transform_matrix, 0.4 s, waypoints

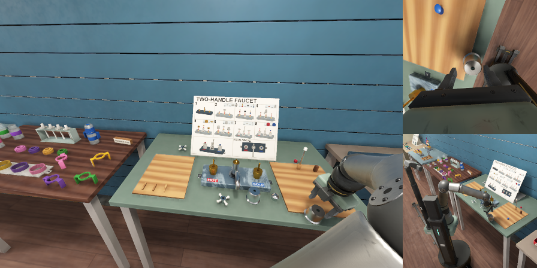R 31 -482 82, 14 -14 -98, -89 41 -19, 64. Base. Camera 4 94 594, 68 -54 -49, -62 -79 0
matrix: -0.430 -0.891 0.143 0.031 -0.900 0.413 -0.138 -0.482 0.064 -0.188 -0.980 0.082; gripper: 0.064
base: 0.000 0.000 0.000

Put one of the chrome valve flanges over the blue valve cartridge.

matrix: -0.431 -0.891 0.143 0.032 -0.900 0.413 -0.139 -0.482 0.065 -0.189 -0.980 0.044
